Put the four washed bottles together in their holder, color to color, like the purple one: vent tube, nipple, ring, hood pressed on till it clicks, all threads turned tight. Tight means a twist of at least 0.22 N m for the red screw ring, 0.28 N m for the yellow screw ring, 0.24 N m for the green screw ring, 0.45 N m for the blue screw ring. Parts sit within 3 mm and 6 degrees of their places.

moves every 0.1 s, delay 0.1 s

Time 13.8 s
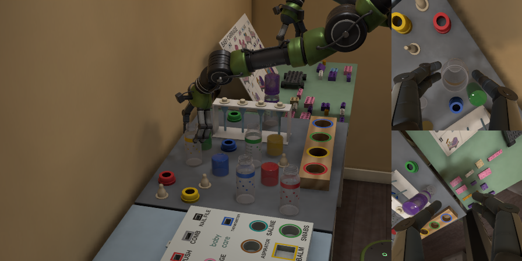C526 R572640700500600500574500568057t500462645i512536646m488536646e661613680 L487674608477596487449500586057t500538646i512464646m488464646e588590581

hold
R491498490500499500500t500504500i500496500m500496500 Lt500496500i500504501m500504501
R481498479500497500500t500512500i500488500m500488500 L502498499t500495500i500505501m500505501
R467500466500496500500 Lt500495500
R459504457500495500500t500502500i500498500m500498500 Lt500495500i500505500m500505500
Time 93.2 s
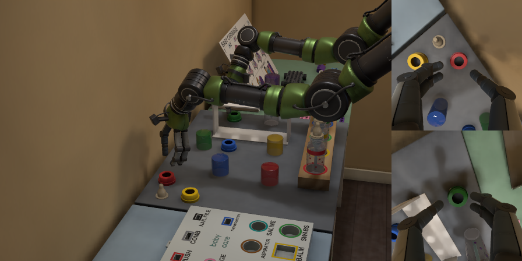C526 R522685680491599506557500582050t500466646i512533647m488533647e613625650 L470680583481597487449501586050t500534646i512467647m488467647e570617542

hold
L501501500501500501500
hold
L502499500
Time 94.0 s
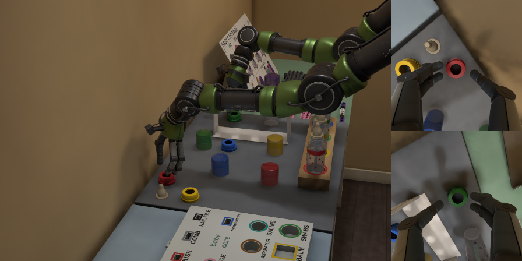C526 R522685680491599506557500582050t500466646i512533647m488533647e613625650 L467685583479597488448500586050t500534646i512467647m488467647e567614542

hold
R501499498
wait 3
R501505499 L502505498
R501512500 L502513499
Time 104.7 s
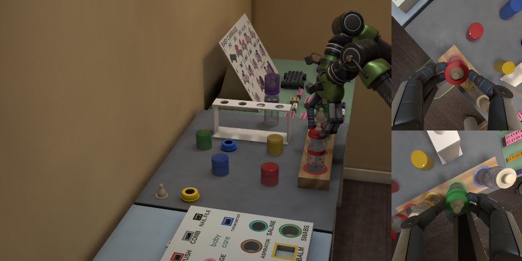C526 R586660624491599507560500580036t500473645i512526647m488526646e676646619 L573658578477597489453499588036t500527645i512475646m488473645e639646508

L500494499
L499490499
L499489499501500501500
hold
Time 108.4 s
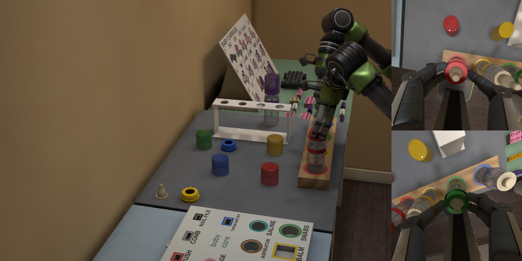C526 R586659624500600502548498588036t500472645i512526646m488526646e667646621 L573659577476597500512503599036t500527645i512474647m488473647e640646509

R500506500500534499500 L500499501501446501500
R501504500500550499500 L501504501501461501500
R501503500499556500500 L501508501501481501500
R501503500500558500500 L501509500500510500500
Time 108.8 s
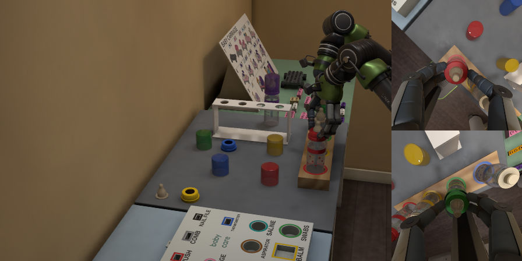C526 R585661624501600502567497575036t500472645i512526646m488526646e670646620 L573659578479597487454502589036t500527645i512474647m488473647e638646509

R501502500500556501500 L501506498500533500500
R500498500500541501500 L501504498500549500500
R500494500500521501500 L501504498500556500500
R500494500500491500500 L501504498500558500500
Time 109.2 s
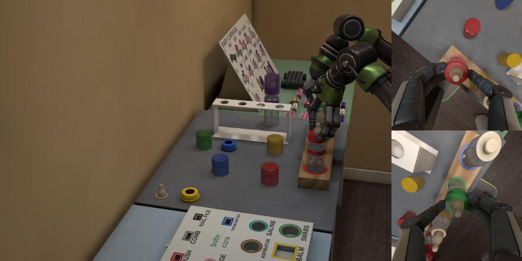C526 R586660624502600501597498524036t500472645i512526646m488526646e677645620 L573660577476597492474502597036t500527645i512474647m488474646e640645507

R500495500501468500500 L501503498501559500500
R500497500501451500500 L501503498501559500500
R500498499500445500500 L501502498501556499500
R500499500500443500500 L501498499501541499500
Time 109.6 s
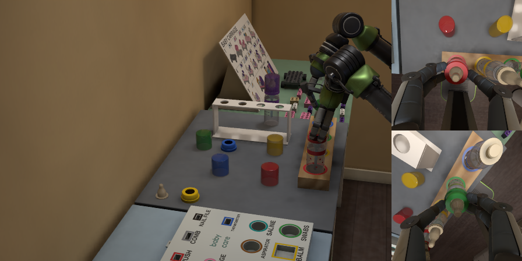C526 R586659624502600502589497545036t500472645i512526646m488526646e674646620 L573660577476597507537503593036t500527645i512474647m488474646e640646510

R500500500499445500500 L501494499501520499500
R501504500500460501500 L501493500501492500500
R501508500500481501500 L501494501500468500500
R502508499500510500500 L502497501500452500500
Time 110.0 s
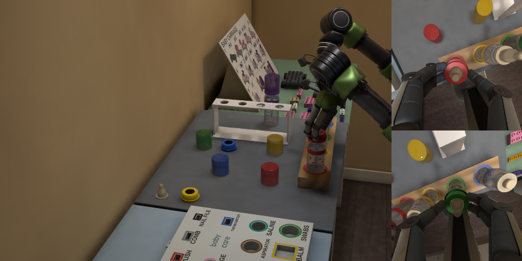C526 R585660624501600502548498588036t500472645i512526646m488526646e666646621 L573659577480597515564502577036t500527645i512474647m488473647e636646514

R502505500500534499500 L502498501500445500500
R501504500499550499500 L501499502501443501500
R500504500500557500500 L500499502501443501500
R500504500500559500500 L499499503501443501500
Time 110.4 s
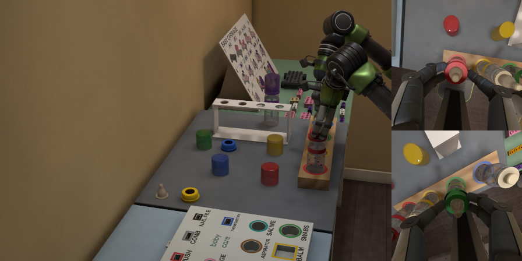C526 R586661624501600502566498575036t500472645i512526646m488526646e670646620 L573659577475597500512503599036t500527645i512474647m488473647e641646509

R500502500500556501500 L500500502501446501500
R501498500500540501500 L500504502501461501500
R501494500500520501500 L500508501501481501500
R501494499500491500500 L501508499500510500500
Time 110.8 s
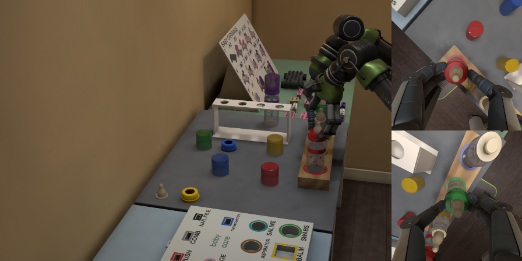C526 R586661624502600501597498524036t500472645i512526646m488526646e677645620 L573659578479597487454502589036t500527645i512474647m488473647e638646509

R501494499500468500500 L502505498500534500500
R500497499500452500500 L502504497500549500500
R500498500500445501500i500493499m500490497 L502504498500556500500
R500499500500443501500 L501504498501558500500
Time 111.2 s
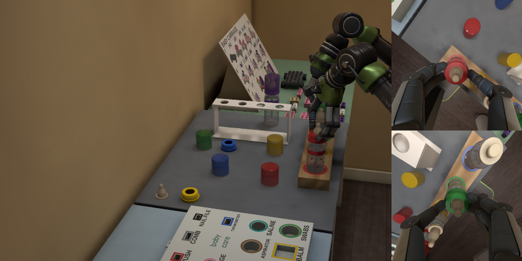C526 R586659624502600501589497545036t500472645i512526646m488526646e674646620 L573660577476597492475502597036t500527645i512474647m488474646e641645507

R500500500500445501500 L501503499501558500500
R500505500500460500500 L500503498501558500500
R500509500500481500500 L500503498501556499500
R500508500500510500500 L501498498501541499500
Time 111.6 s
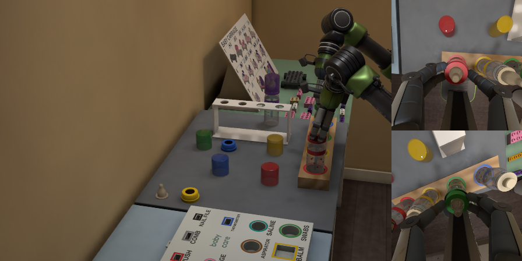C526 R586659624500600502548498588036t500472645i512526646m488526646e667646621 L573661577475597507537503593036t500527645i512474647m488474646e641646510

R501505500500534500500 L501494499501521499500
R501504500500550499500 L502493500500492500500
R501503500500556500500 L501494501500468500500
R501503500500558500500 L502497502500452500500
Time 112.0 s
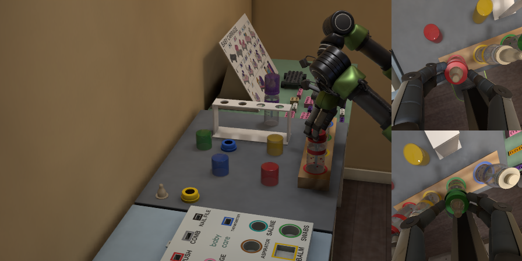C526 R586661624501600502567498575036t500472645i512526646m488526646e671646620 L573660577480597515564502577036t500527645i512474647m488473647e636646514

R501502500500556501500 L501498502501445500500
R500498500500541501500 L501499502501444501500
R500494500500521501500 L500499502501443501500
R500493500500492501500 L500499502501443501500
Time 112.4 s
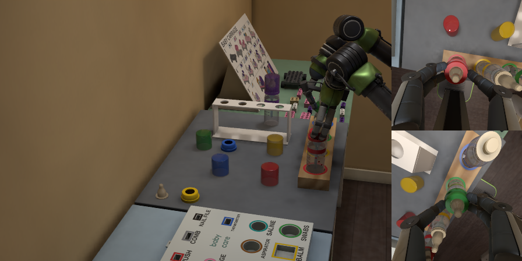C526 R586661624503600501597497524036t500472645i512526646m488526646e677645620 L573659577475597501512502599036t500527645i512474647m488473647e641646509

R501495500500468500500 L500499502501446501500
R501497500500451500500 L500504501501461501500
R501499499500444500500 L501508501500481501500
R500499499500443501500 L501509499500510500500
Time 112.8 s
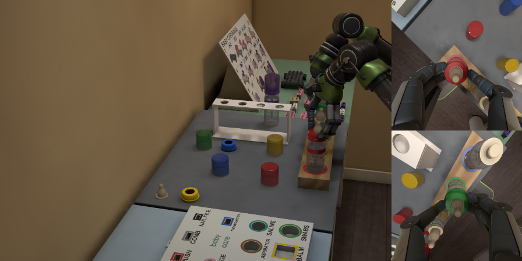C526 R586659624502600502589497545036t500472645i512526646m488526646e674646620 L573659578479597487454502589036t500527645i512474647m488473647e638646509

R501499499500445501500 L502505498500533500500
R501504499500461500500 L502504497500549500500
R500508500500481500500 L502504497500556500500
R500509500500510500500 L501504498501558500500
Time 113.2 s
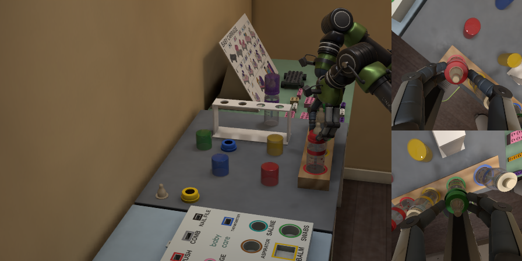C526 R586660624500600502548498588036t500472645i512526646m488526646e667646621 L573661577476597491475502597036t500527645i512474647m488474646e641645507

R500505500500534500500 L501503498501558500500
R501504500499550499500 L501503498501558499500
R500503500499556500500 L500503498501556499500
R500504500500558500500 L500503499501541499500
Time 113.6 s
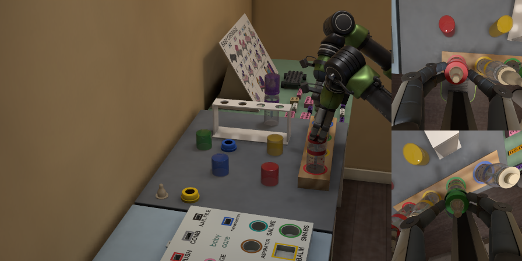C526 R586661624501600502567498575036t500472645i512526646m488526646e671646620 L573661577475597507537503593036t500527645i512474647m488474646e641646510

R500503500500556500500 L500503499501524499500m500510497
R500503500500541501500
hold
hold
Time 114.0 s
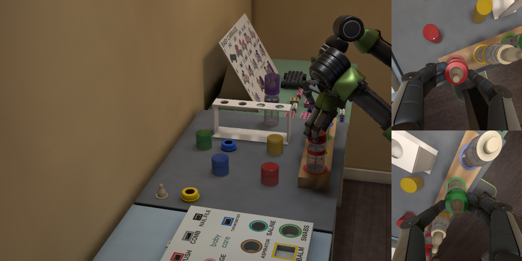C526 R586661624503600501597497524036t500472645i512526646m488526646e677645620 L573661577480597516567502574036t500527645i512474647m488474646e636646514

hold
L500503500
R500503500500501500500
R500500500 L501500500500500501500
R499496500 L501496500501500503500
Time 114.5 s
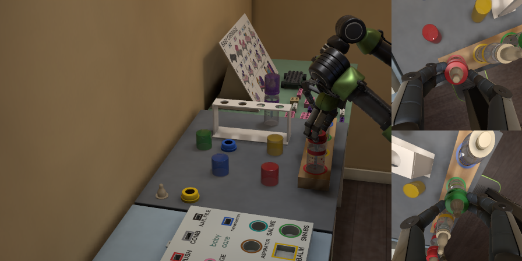C526 R586661624502600501599498517036t500472645i512526646m488526646e678645620 L573661577480597516567502574036t500527645i512474647m488473646e636646514

R499494500500491500500 L502494500501491504500
R499495500500474500500 L502495501501474503500
R501496500500457501500 L502496501501457502500
R501498500500447501500 L502498501501447501500
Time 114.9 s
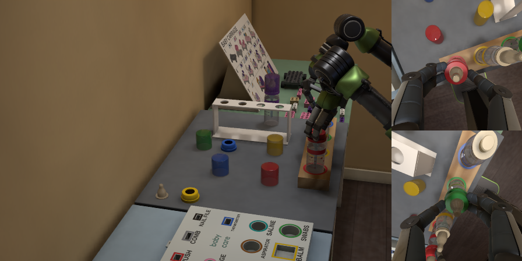C526 R585660624502600501597498526036t500472645i512526646m488526646e676646620 L573660577476596514560504580036t500527645i512474647m488473646e638646512

R501498499500444501500 L502498502501444501500
R500499499500443501500 L501499502501444501500
R500502500500452500500 L501499503501444501500
R500507500499469500500 L500499503500443501500
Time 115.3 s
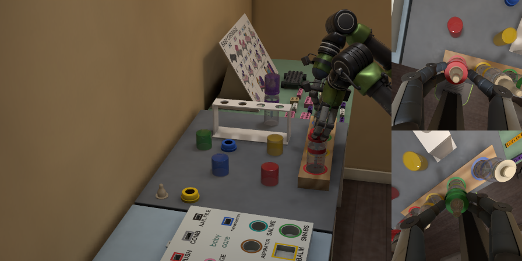C526 R585660624501600502565498576036t500472645i512526646m488526646e670646621 L573659577472596497503504600036t500527645i512474647m488473646e642645507

R500509500499496500500 L500501502501452501500
R501507500500523500500 L501506501500469501500
R501505500500543500500 L502509499500495501500
R501504500500554500500 L502508498500523500500
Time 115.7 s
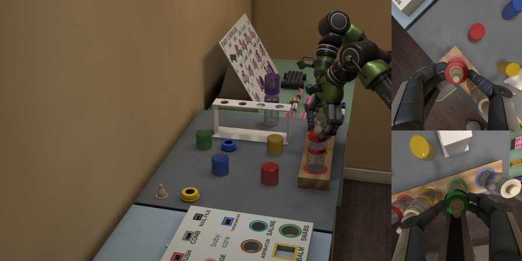C526 R585661624500600501550499587036t500472645i512525646m488526646e668646621 L573660578477596483451503587036t500527645i512474647m488473646e638646509

R501504500500558500500 L501505497500543500500
R501504500500559500500 L501504497500553500500
R500501501500549500500 L501504498500557500500
R500496501500532501500 L501504498500558499500
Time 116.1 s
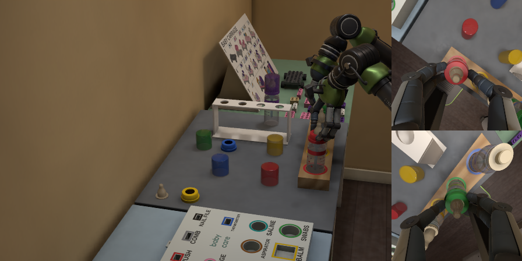C526 R585661624502600501590498543036t500472645i512525646m488526646e675646620 L573661577472596491482504598036t500527645i512474647m488474646e641645506

R500494501500506501500 L500504498500558499500
R500495500500479501500 L499504498500559499500
R500496499500458500500 L500501498501549499500
R500498499500447500500 L500496499501532499500
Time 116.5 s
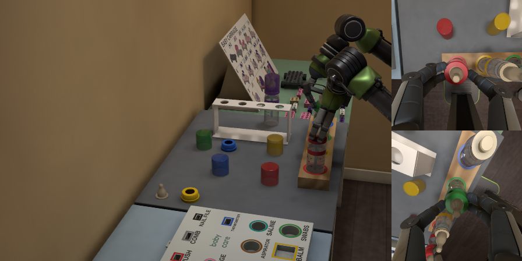C526 R585660625502600501597498526036t500472645i512526646m488526646e677646620 L573661577472596509544505590036t500527645i512474647m488473646e642646509

R500499499500444500500 L501494500501506499500
R500498500500443501500 L501494501500479500500
R500501500500452501500 L502495502500459500500
R501506500500469501500 L503497502500448501500
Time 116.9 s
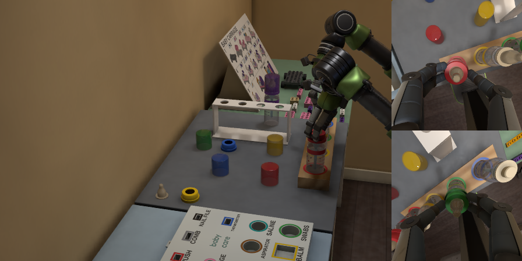C526 R585660624501600502565498576036t500472645i512526646m488526646e670646621 L573660577475596514560503580036t500527645i512474647m488473646e639646512

R501509499500496500500 L502498502501444501500
R501507500500523499500 L501499502501443501500
R501505500500543499500 L500499502501443501500
R501504500499554500500 L500499503501443501500
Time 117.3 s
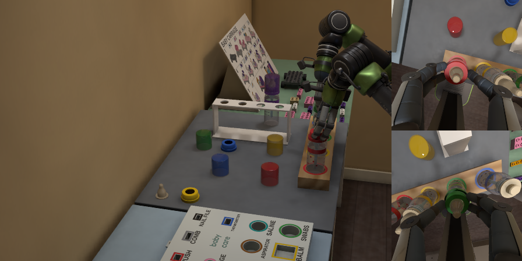C526 R585661624500600502550498587036t500472645i512526646m488526646e668646621 L573660577472596497503504600036t500527645i512474647m488473646e642645507

R501504500500558500500 L500502503501453501500
R501504501500559501500 L500507502501470501500
R500501501500549501500 L501509500500495501500
R500496500500532501500 L501507498500522500500
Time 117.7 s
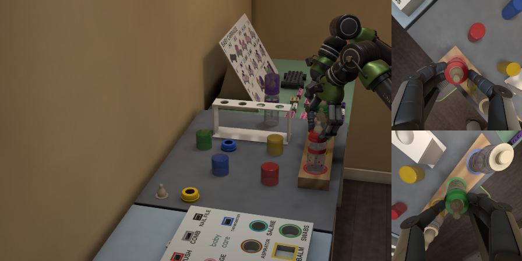C526 R585662624502600501591498542036t500472645i512526646m488526646e675646620 L573660578477596483451503587036t500527645i512474647m488473646e638646509

R500494500500506501500 L502505497499542500500
R500494499500479500500 L501504497500553500500
R500496500500458500500 L501504497500557500500
R500498499500447500500 L501504497500558499500
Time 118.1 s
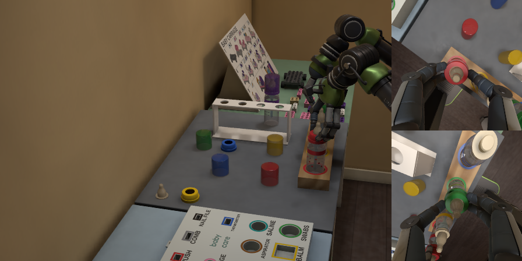C526 R585660624502600501597498525036t500472645i512526646m488526646e677645620 L573661578472596491481504598036t500527645i512474647m488474646e641645506

R500499500500443501500 L501504497500559499500
R500499500500443501500 L500504497500559499500
R500502500500452501500 L500501498501549499500
R500507499500469500500 L500496498501532499500
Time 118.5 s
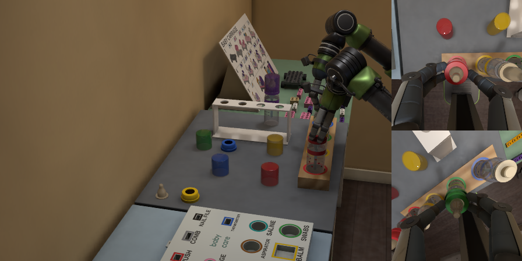C526 R586660624501600502565498576036t500472645i512526646m488526646e670646621 L573661577472596509544504590036t500527645i512474647m488474646e642646509

R500509499500495500500 L501494500501506499500
R501507499500523500500 L502494500500479500500
R501504500500543500500 L503495501500459501500
R501504500499554500500 L503497502500448501500
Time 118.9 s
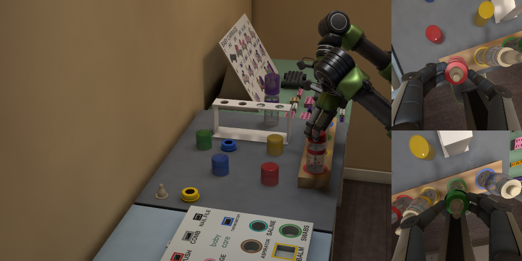C526 R585661624500600502550498587036t500472645i512526646m488526646e668646621 L573660577475596514559503580036t500527645i512474647m488473646e639646512

R501504501499558500500 L501498503501444501500
R500504501499559500500 L500499503501443500500
R500501501500549500500 L500499503501443501500
R500496500500532501500 L500499503501443501500
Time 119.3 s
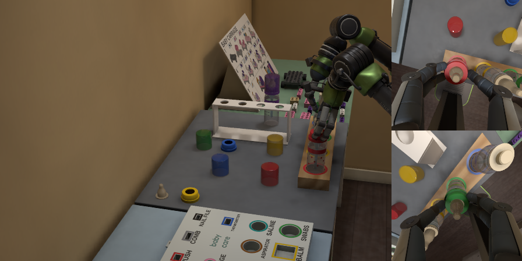C526 R585662624502600501590498543036t500472645i512525646m488526646e675646620 L573660577472596497503504600036t500527645i512474647m488474646e642645507

R501494500500506501500 L499502503501453501500
R501494500500479501500 L500507502501470501500
R501496500500459500500 L501509500500496500500
R500498499501447501500 L502507498500522500500
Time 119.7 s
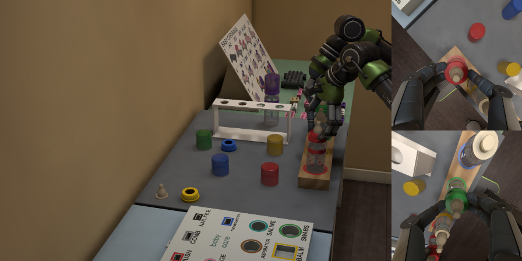C526 R585661625502600500597498526036t500472645i512526646m488526646e677646620 L573660578477596483451503587036t500527645i512474647m488473646e638646509

R500499498500444501500 L502504497500542500500
R500499499500442501500 L502504496500553500500
R500502500500452500500 L501504496500557500500
R500507500500469500500 L501504497500558500500
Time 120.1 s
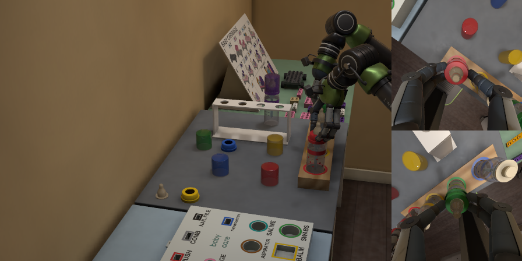C526 R585660624501600502565498576036t500472645i512526646m488526646e670646621 L573661578472596491482504598036t500527645i512474647m488474646e641645506

R500509500500496500500 L500504497500559500500
R500507500500523500500 L501504498500559499500
R501505500500543500500 L501504498501549499500
R500504500499554500500 L500503499501532499500
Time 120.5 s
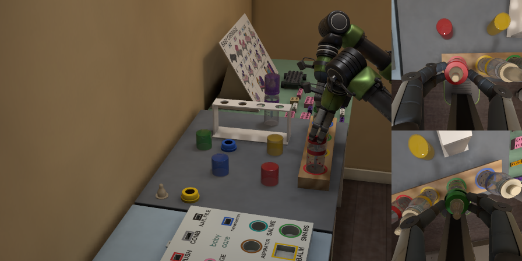C526 R585662624500600502550498587036t500472645i512526646m488526646e668646621 L573662577472596509544505590036t500527645i512474647m488474646e642645509

R500504500499558500500
R500504501500559500500
R500504501500549501500
R500504500500532501500
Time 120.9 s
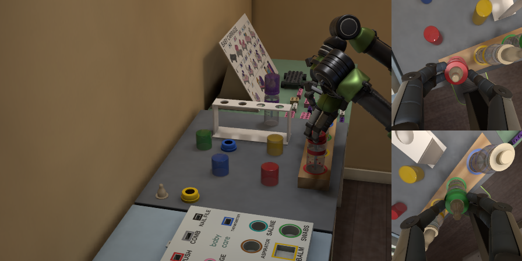C526 R585662624502600501590498543036t500472645i512525646m488526646e675646620 L573661577476596517567504575036t500527645i512474647m488474646e639646512

hold
hold
hold
hold
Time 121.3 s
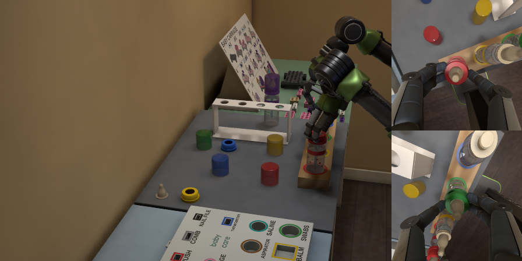C526 R585662624502600500599498517036t500472645i512526646m488526646e678645620 L573661577476596517567504574036t500527645i512474647m488473646e639646512

R500499500t500513497i500491499m500487496 L501499499501501501500t500486497i500512496m500512497
R501495500501498501500t500524492i500482496m500479493 L501495499502498502500t500476492i500521493m500520494
R501494500501483501500t500533486i500475492m500472489 L502494500502483503500t500467486i500527489m500527490
R501495499500465501500i500474491 L502495501502465502500t500467485i500528489m500528489
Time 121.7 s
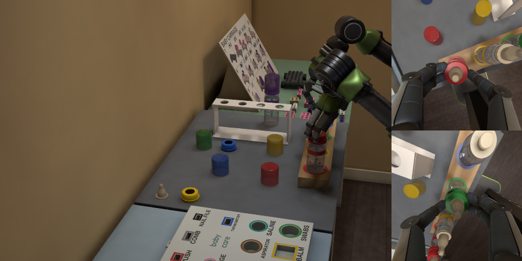C526 R585661625501600501598498518035t500473645i512525647m488526646e678645620 L573661577475595517566504575035t500526645i512475646m488473646e639646512

R501497499500451501500m500471488 L503497502501451501500
R501498499500445501500i500473490 L502498502501445501500t500468486
R500499499500443501500 L501498503501444501500m500529489
R499500500500445501500 L501498503501443501500
